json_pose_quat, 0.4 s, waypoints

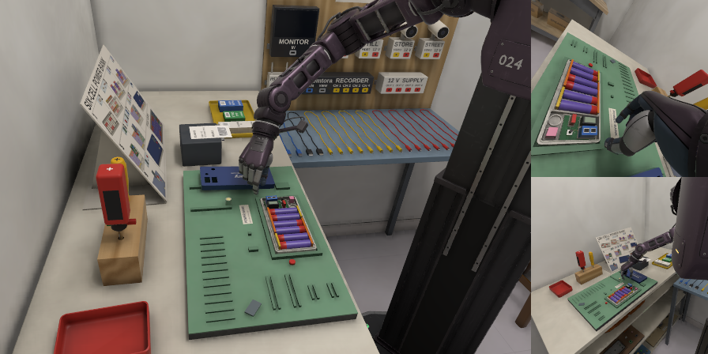R 313 -395 74, 1 3 -100, 92 39 3, 17, tips 13 17 105, 13 58 105, 6 37 62, -8 34 55, -18 33 50. Base. Camera 871 126 603, -62 -56 -55, -70 71 7
{"arm": {"position": [0.313, -0.395, 0.074], "rotation": [0.003, -0.552, -0.833, -0.017], "gripper": 0.017, "thumb": [0.013, 0.017, 0.105], "index": [0.013, 0.058, 0.105], "middle": [0.006, 0.037, 0.062], "ring": [-0.008, 0.034, 0.055], "little": [-0.018, 0.033, 0.050]}, "base": [0.000, 0.000, 0.000]}

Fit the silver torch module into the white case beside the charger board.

{"arm": {"position": [0.352, -0.426, 0.068], "rotation": [0.001, -0.675, -0.737, -0.004], "gripper": 0.010, "thumb": [0.013, 0.024, 0.103], "index": [0.013, 0.053, 0.104], "middle": [0.006, 0.037, 0.063], "ring": [-0.008, 0.034, 0.054], "little": [-0.018, 0.033, 0.051]}}
